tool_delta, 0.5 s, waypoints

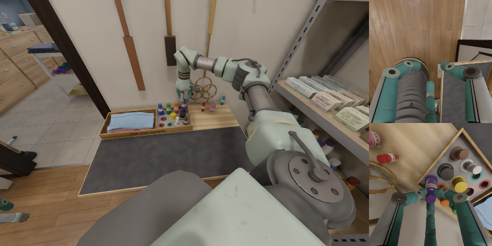R -2 430 600, -1 100 7, -95 1 -30, 17, tips 0 -16 146, 14 8 147, -15 8 146. L -457 400 40, -11 98 14, -58 -18 79, 48, tips 0 32 147, 27 -16 147, -28 -16 147. Base. Head -36 46. Camera 545, 0 72 69, 100 0 0

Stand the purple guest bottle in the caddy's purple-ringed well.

R500500509500500500485t500506498i492494496m506496497 L500500500500500500501t500500500i500500500m501501500 B500500500
